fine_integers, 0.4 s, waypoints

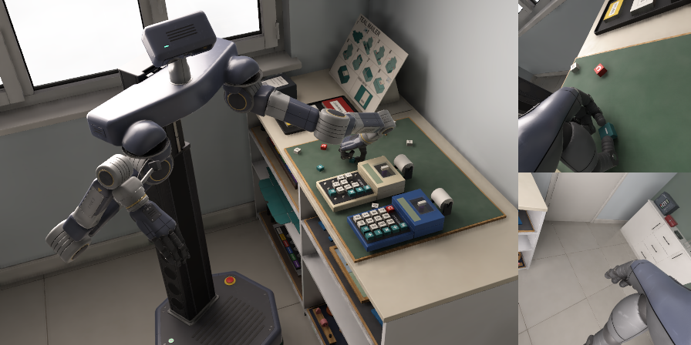R 276 -365 319, 1 0 -100, 100 1 1, 96, tips 15 -12 123, 21 106 124, 4 106 125, -13 107 122, -28 104 102. L 297 531 18, 0 0 -100, 99 14 0, 8, tips 18 -30 107, 18 -61 108, 6 -43 73, -10 -40 65, -21 -39 59. Base. Camera 1175 -1051 1406, -50 60 -62, 80 60 -7
27631,-36459,31938,22121,22262,72,9600,1494,-1205,12306,2111,10566,12423,395,10634,12532,-1255,10670,12162,-2815,10437,10222,29713,53087,1785,20593,23670,-22,755,1822,-2973,10663,1812,-6137,10843,605,-4319,7252,-986,-3994,6487,-2137,-3884,5862,0,0,0

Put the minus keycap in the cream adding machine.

27665,-36420,32043,22229,22223,4,9600,1492,-1200,12307,2112,10562,12425,393,10631,12533,-1256,10666,12164,-2815,10434,10224,30313,52287,4785,20686,23573,-19,0,1802,-3653,10353,1917,-5284,10439,608,-4318,6806,-981,-3988,6047,-2046,-3946,5487,51,-23,0
